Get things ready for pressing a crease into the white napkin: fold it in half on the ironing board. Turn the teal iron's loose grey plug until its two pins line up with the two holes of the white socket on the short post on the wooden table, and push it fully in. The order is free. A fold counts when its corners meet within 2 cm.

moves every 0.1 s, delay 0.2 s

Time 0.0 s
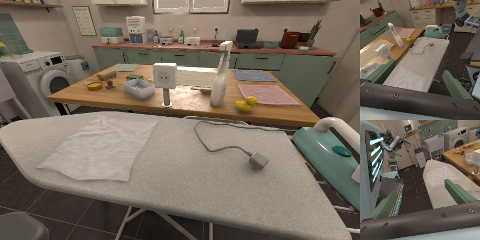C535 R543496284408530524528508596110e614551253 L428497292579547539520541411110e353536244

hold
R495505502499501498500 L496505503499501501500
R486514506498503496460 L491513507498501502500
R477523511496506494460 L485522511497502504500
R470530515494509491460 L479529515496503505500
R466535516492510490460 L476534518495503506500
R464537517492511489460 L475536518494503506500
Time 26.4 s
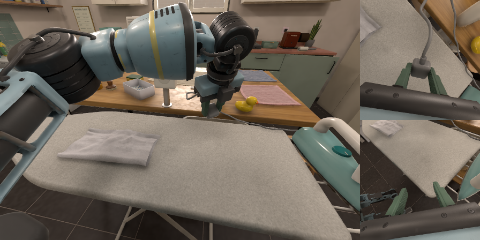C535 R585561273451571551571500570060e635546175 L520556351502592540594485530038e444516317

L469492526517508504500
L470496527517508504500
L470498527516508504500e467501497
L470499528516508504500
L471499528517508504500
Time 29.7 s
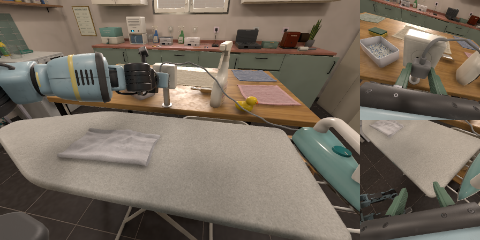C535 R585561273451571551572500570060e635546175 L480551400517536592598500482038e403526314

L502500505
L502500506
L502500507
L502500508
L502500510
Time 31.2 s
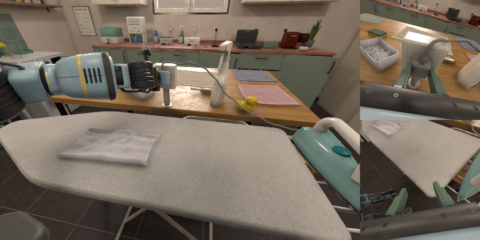C534 R585561273451571551572500570060e635546176 L481551404516536592598500483038e406527315

L501500502500501499500
L501499504
L501499507
L502499509
L502499512
L503499514
L503500516
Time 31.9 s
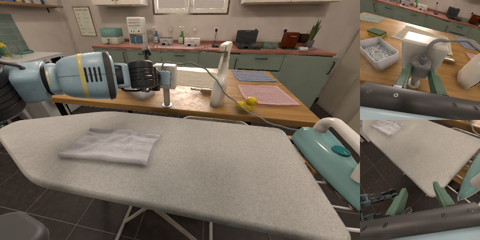C534 R585560273451571551572500570060e635546176 L481551405517537591598500482038e407527316

L504500518
L504499518
L504499519
L504499522
L502504505500500500500
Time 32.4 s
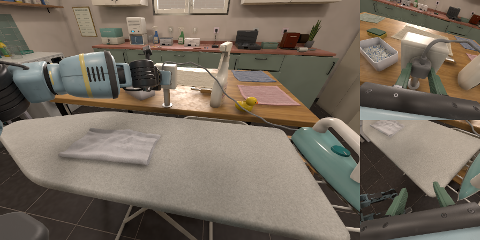C534 R586560273451570551572499570060e635546177 L482551407516537592598500483037e408528317

hold
hold
hold
hold
hold
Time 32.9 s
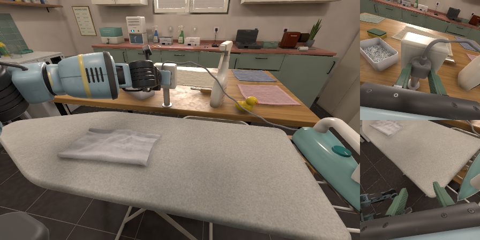C534 R585561273451571551572500570060e635546176 L482551406516536592599500483037e407528317

hold
L501504502
L500504499
L500504498
hold
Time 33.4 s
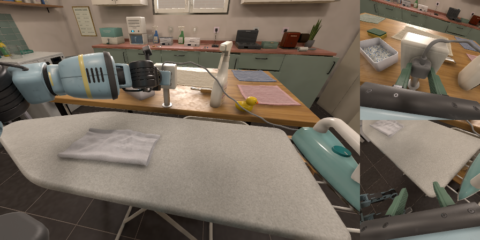C535 R585561273451571551572500570060e635546175 L481551405516536592599500483037e407528316

hold
L500500500500500500500
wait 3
L500500500500500500519
hold
hold
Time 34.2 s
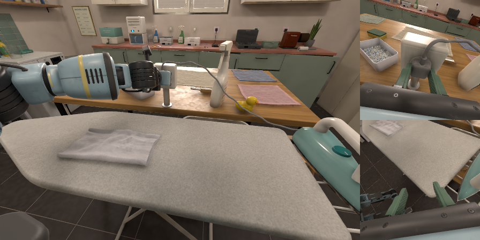C535 R585561273451571551572500570060e635546175 L481551405516535592599500483047e407528316

hold
L499500496499500500500
L498501487498500500500
L496500478498500500519
L494496469
